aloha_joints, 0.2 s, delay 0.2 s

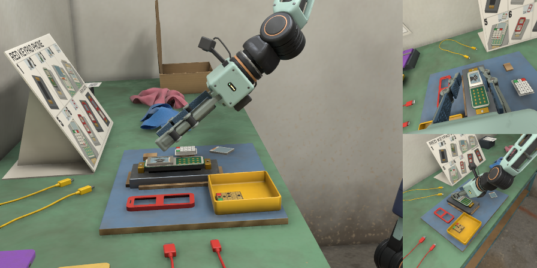R joints 18 57 30 94 53 -39 125, 762 -48 103, 73 -28 -62, -36 -93 0, 52. Torso joints 425. Camera 1084 879 375, -37 -89 -27, -92 40 -4
[0.319, 1.003, 0.525, 1.642, 0.919, -0.683, 2.189, 0.38, 0.425]

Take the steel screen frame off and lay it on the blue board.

[0.328, 1.052, 0.516, 1.615, 0.867, -0.681, 2.216, 0.38, 0.425]
